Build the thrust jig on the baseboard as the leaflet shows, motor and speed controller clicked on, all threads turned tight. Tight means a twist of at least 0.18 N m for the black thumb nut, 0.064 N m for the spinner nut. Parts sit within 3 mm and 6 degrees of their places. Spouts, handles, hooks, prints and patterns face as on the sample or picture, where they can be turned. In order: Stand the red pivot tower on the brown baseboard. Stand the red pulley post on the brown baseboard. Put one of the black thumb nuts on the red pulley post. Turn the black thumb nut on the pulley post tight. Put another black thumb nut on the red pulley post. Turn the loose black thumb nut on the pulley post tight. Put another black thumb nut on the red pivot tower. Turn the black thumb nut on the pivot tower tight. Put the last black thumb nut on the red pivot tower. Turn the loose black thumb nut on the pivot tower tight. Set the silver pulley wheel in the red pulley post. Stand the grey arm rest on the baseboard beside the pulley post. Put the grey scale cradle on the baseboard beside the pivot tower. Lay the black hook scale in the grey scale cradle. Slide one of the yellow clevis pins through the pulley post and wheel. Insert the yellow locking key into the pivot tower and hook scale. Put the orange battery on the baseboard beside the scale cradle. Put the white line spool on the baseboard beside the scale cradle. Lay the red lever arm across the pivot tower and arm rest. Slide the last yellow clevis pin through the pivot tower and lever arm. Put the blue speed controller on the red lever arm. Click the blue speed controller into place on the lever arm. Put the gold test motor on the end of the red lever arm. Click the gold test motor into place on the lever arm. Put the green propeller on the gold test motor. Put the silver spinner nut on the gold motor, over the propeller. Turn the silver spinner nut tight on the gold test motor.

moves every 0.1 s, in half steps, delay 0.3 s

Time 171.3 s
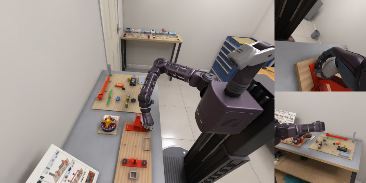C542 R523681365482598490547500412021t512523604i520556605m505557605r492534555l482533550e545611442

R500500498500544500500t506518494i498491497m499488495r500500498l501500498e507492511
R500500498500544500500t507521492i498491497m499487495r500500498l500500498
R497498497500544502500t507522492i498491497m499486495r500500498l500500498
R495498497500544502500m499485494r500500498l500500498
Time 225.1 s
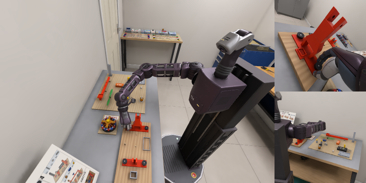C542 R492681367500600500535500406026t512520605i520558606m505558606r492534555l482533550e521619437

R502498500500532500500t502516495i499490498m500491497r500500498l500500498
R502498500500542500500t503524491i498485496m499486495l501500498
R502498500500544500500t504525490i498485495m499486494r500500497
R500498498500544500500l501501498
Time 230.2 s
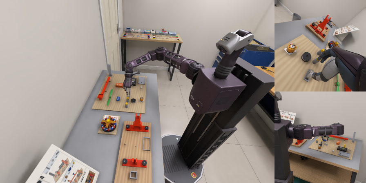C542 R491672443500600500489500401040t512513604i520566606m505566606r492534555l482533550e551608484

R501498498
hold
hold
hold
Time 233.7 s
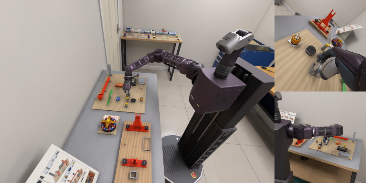C542 R490679444500600500490500400025t513520604i520557605m505557605r492534549l482533544e548611482

R484460388500498500500e457478459
R490470385498498500500e454482456
R497478383r500501499l500501499
R502484384500498500500
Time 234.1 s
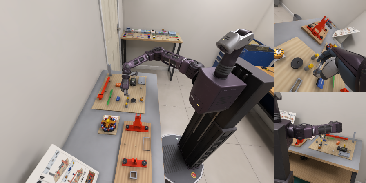C542 R486667429500600500491500400025t513520604i520557605m505558605r492535547l482534543e545606479

R507490381500498500500
R509492380e459488442
R513496381e459482436
R518498382
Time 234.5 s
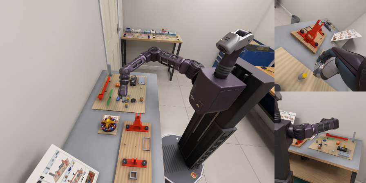C542 R485663407500600500493500400025t513520604i520557605m505558605r492536547l482535542e536603470

R520500384
R521500385
R522500383500498500500e468490415
R526502382e473484410
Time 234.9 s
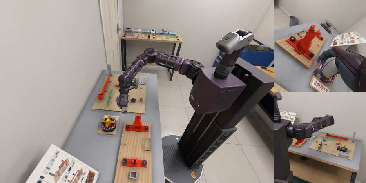C542 R488663383500600500493500400025t513520604i520557605m505558605r492536547l482535542e528600457

R527502384e480486410
R529504385e482494405
R529504385e490492403
R531504385
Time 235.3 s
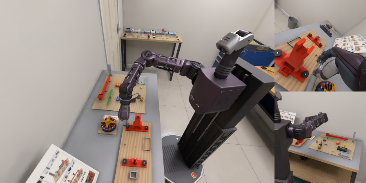C542 R492663361501600500494500400025t513520604i520557605m505558605r492536547l482535542e521598441

R531502385
R531502385
R532502389
R531502395499498502500e518512407
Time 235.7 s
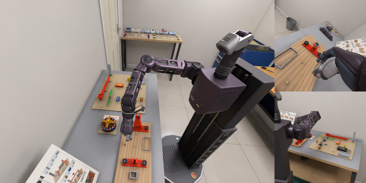C542 R497664338501600500494500400025t513520604i520557605m505558605r492536547l482535542e519596421

R524510422e515520430
R514520455e508530459
R506518484
hold
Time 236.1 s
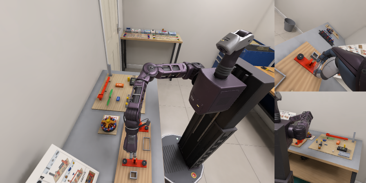C542 R503665317500600500495500400025t513520604i520557605m505558605r492536547l482535542e521599402

hold
hold
hold
hold
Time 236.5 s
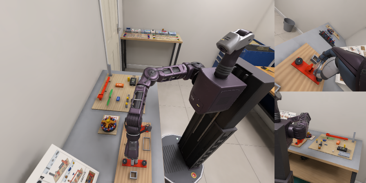C542 R504668313500600500495500400025t513520604i520557605m505558605r492536547l482535542e522603397

hold
hold
R500500502
hold
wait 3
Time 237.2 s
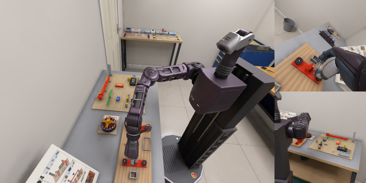C542 R504668314500600500495500400025t513520604i520557605m505558605r492536547l482535542e522603397

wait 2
R507504496
R509508496e500512500
R509508496e500514500
R504506499502500500500e499518502
R502504500
R502506500
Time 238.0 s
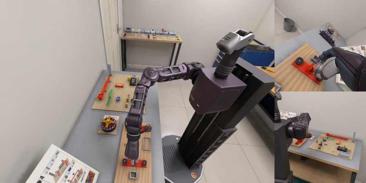C542 R504668313500600500495500400025t513520604i520557605m505558605r492536547l482535542e522603397

R504506499
R504504499
R502502500
hold
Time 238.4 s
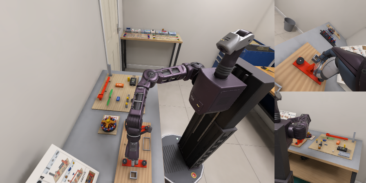C542 R504670313500600501495501400025t513520604i520557605m505558605r492536547l482535542e522606397

R502500500
hold
hold
R502506501
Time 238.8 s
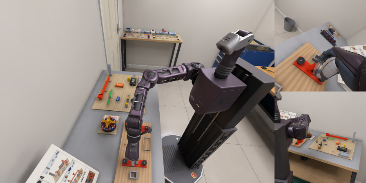C542 R504671313500600501495501400024t513520604i520557605m505558605r492536547l482535542e522607397

R502512501e499526504
R502516500e500538508
R502516500
R502516500
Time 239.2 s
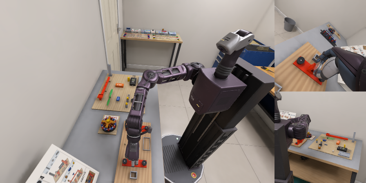C542 R504671313500600501495501400024t513520604i520557605m505558605r492536547l482535542e522607397

R502514500
R504510499
hold
hold
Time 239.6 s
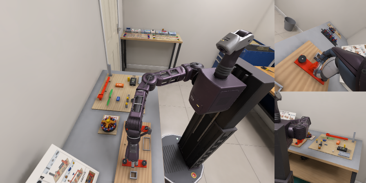C542 R504674313500600501495501400024t513520604i520557605m505558605r492536547l482535542e522613398

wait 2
Rt501504499i500497499m500497499
Rt501500500i500500501m500499500
Rt500498500i500502500m500502500
Rt500496500i500504500m500505500
Rt500494500i500508499m500507500r500500501l500500501
Rt500496500i500506500r500499503l500498504
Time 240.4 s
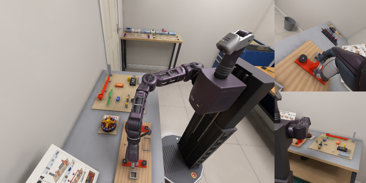C542 R505676313500600501495501400026t513519604i520557606m505558606r492536547l482535542e522613397

Rr500498506l500499503
Rr500500504l500499503
Rr500500502
Rm500499500r500500502l501498503
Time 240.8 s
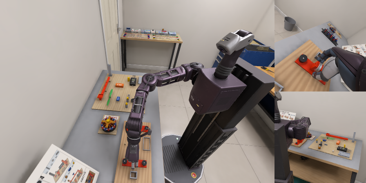C542 R505676313500600501495501400037t513514604i520564605m505564606r492535548l481535544e522613397

Rr500499504l501499503
Rr500499503
hold
R502496500l500500501
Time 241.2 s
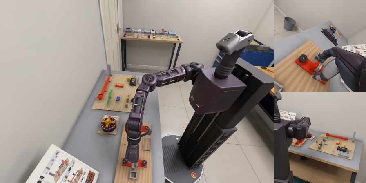C542 R505676313500600501495501400039t513514604i520565606m505565606r492534553l482533548e522613397

R502480500
R500460502
R492450518500506500500
R483450539500512500500
R470456569500520502500
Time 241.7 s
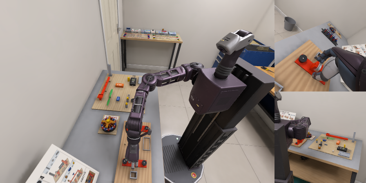C542 R505675313500600501495501400038t513514604i520565606m505564606r492533555l482533550e522613397

R465460589500526502500e486446584
R462474604500530500500e490450593
R467488607501532498500e498458591
R470504609501534498500
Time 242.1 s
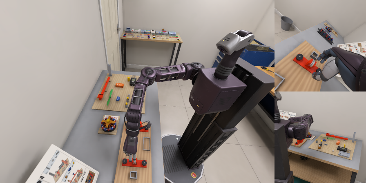C542 R501665320500600501488501401038t513514604i520565606m505564606r492533555l482533550e520605405

R476512609502536500500
R482516610500536500500
R488514606500534500500
R491506589500528500500
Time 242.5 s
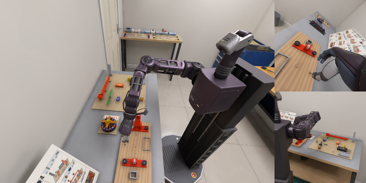C542 R494662341500600501466501406038t513514604i520565606m505564606r492533555l482533550e519597423

R494500567500518500500e517490558
R499496535e510492531
hold
hold
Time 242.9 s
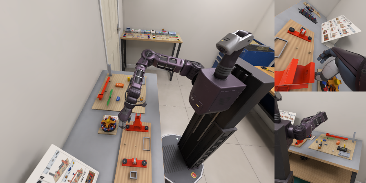C542 R490665362500600500446500416038t513514604i520565606m505564606r492533555l482533550e522596441

hold
hold
hold
R501498498
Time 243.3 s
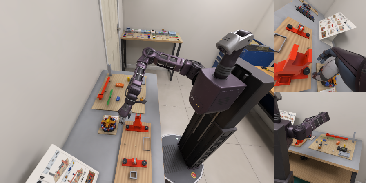C542 R490665367500600500443500418038t513514604i520565606m505564606r492533555l482533550e523595444

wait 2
B499498501
B496491505
B492480511
B488468516
B484458521
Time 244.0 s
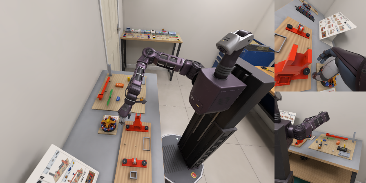C542 R490665367500600500443500418038t513514604i520565606m505564606r492533555l482533550e523594444

B480450525
B478445528
B477439531
B477437532
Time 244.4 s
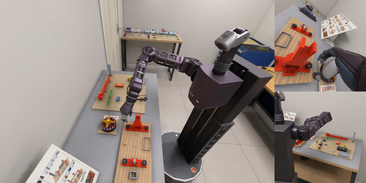C542 R493665373500600501447501415038t513514604i520565606m505564606r492533555l482533550e523594453

B476438532
B476439531
B478444529
B481449526
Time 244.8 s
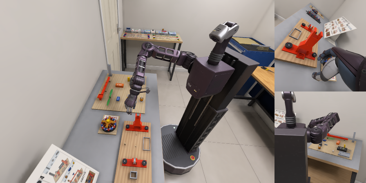C542 R499665389500600500455500411038t513514604i520565606m505564606r492533555l482533550e521594470

B484458522
B487467517
B491477512
B495488506
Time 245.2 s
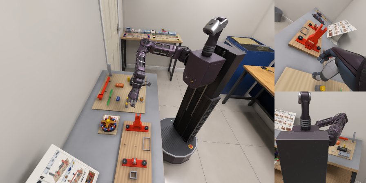C542 R503664404500600500463500407038t513514604i520565606m505564606r492533555l482533550e519594486

hold
hold
hold
hold
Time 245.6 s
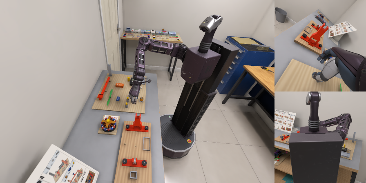C542 R504664411500600500466500406038t513514604i520565606m505564606r492533555l482533550e517594493

hold
hold
hold
R500498502t500499500m500501500
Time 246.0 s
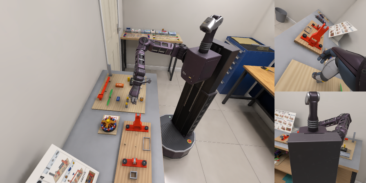C542 R504665410500600500466500406038t513514604i520565606m505564606r492533555l482533550e517594494

R487492524500504500500
R471484549500508500500
R453478576500514500500
R445478592500522500500e516490579
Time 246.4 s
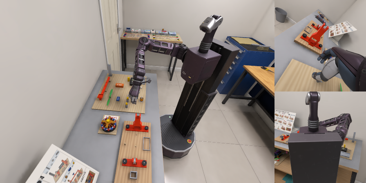C542 R504665410500600500466500406039t513514604i520565606m505564606r492533555l482533550e517594494

R440480600500526500500e520490581
R440482600500528502500e523494577
R441484601502532501500e524502572
R441484603502534501500e528502569
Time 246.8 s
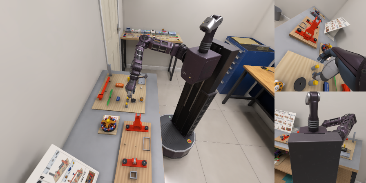C542 R496661424500600500458500409040t513513604i520565606m505565606r492533555l482533550e519593506

R441486603502534500500
R443486601500534502500e527516559
R441486603500536502500e526520553
R441486603502538501500
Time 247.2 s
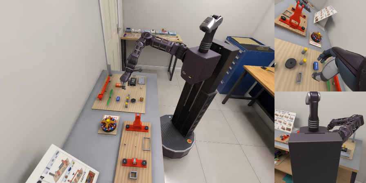C542 R484658444500600500439500420040t513513604i520565606m505565606r492533555l482533550e524593521

R443486603502538501500
R443486603502538501500
R443486603502538501500
R443486603500540502500e513500517
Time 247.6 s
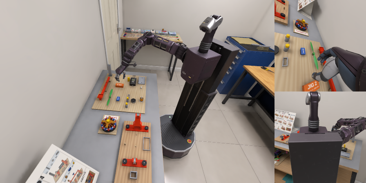C542 R472656465500600500422500437040t513513604i520565606m505565606r492533555l482533550e529596531

R443486603500540502500
R441486603500540502500
R441486601500538500500
R441484601500540500500
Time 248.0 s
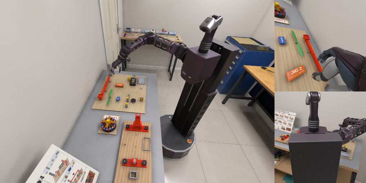C542 R460653485500600501409500460040t513513604i520565606m505565606r492533555l482533550e532597537

R440484600500540500500
R443486593500538502500e480498470
R456496571500528502500
R471506542500518502500
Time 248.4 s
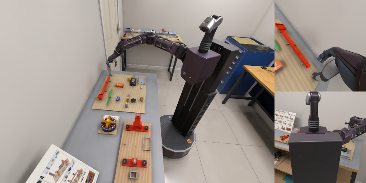C542 R448651506500600501401500485040t513513604i520565606m505565606r492533555l482533550e532597536

R486510518
hold
hold
R504498499500500500500
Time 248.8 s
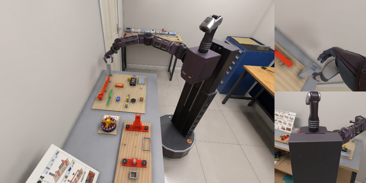C542 R439650521500600500400500506040t513513604i520565606m505565606r492533555l482533550e529598531

R504498499
hold
R503498497
hold
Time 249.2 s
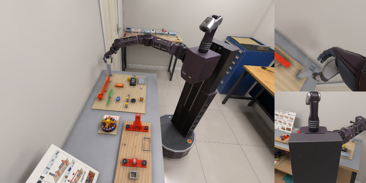C542 R438651521500600500400500507040t513513604i520565606m505565606r492533555l482533550e528599530

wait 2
R507514494
R510530491500502500500
R510540491
R507540494
R505540497
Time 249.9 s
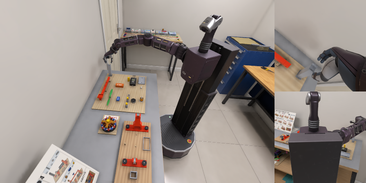C542 R438651521500600500400500507040t513513604i520565606m505565606r492533555l482533550e528599530

R503534497
R502520500
R502508500
hold
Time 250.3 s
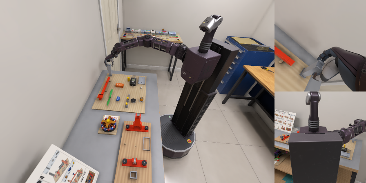C542 R439660520500600500400500508040t513513604i520565606m505565606r492533555l482533550e528602531

hold
hold
hold
Rt500505500i500494500m500494500
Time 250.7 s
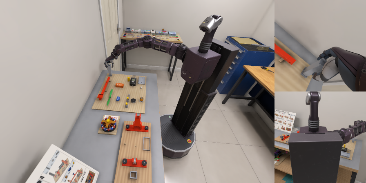C542 R439663520500600500400500508040t513513604i520565606m505565606r492533555l482533550e527603530

hold
Rt500505500i500494499m500494499
Rt500504500i500493500m500494500
Rt500504500m500494500
Rt500504500i500495500
Rt500501500i499498500m500499500
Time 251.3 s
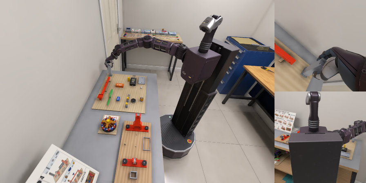C542 R439663520500600500400500508028t513518604i520559605m505559605r492533555l482533550e527603530

Rt500506499i499496499m500497499
Rt501512497i499494498m500495497r500500498l500500498
Rt501516496i499492498m500493497l501500498
Rr500500497
Rt501516496i499491498m500492498l501500498
Ri499491497r500500498
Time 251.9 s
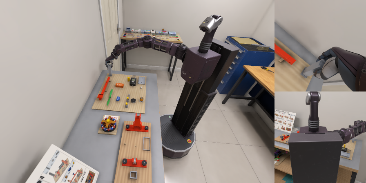C542 R439663520500600500400500508022t513520604i520554606m505555605r492533554l482533549e527603530

Rm500492497r500500498l500500498
hold
Rr500500498l500500498
R503488497
R503470497
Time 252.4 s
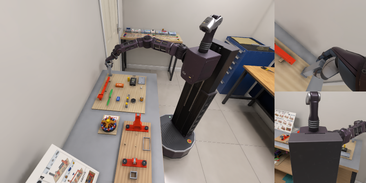C542 R439663520500600500400500508021t512520605i521553605m505554605r492533551l483533546e527603530

R509456487t502516496m499493497r499501498l500501499
R517454471
R528456446499498502500
R534458423499496502500
R541462407499494502500r500501499l500501499
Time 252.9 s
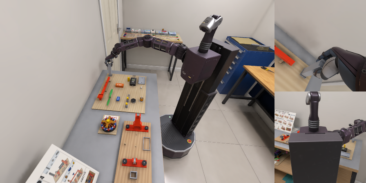C542 R440658519500600500400500508021t513520605i521553605m505554605r492533549l482533544e528601531

R541468401498492500500
R538476398498492500500
R532482399498492500500
R527488411498494500500
